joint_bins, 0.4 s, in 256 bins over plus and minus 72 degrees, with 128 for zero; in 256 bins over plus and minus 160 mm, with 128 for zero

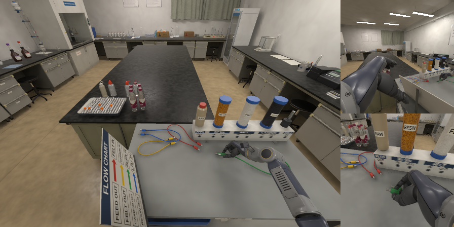R joints 68 42 -70 71 71 -51 1, 566 -305 66, 7 54 -84, 99 -13 0, 3, tips 16 34 124, 16 60 125, 7 45 63, -10 41 56, -22 41 51. L joints 100 55 -17 91 120 -108 0, 261 442 451, 36 -71 -61, -86 0 -50, 96, tips 15 12 123, 21 -106 124, 4 -106 125, -13 -107 122, -28 -104 102. Torso joints 750. Base. Head 0 38. Camera 119 1 704, 79 0 -61, 1 -100 0

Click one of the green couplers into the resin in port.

127 121 127 145 81 131 189 0 129 129 127 128 126 127 128 128 128 128 129 128 128 128 128 128 128 128 128 128 128 128 255 128 128 128 128 128 128 128 128 128 128 128 128 128 128 128 128 128 128 128 128 128
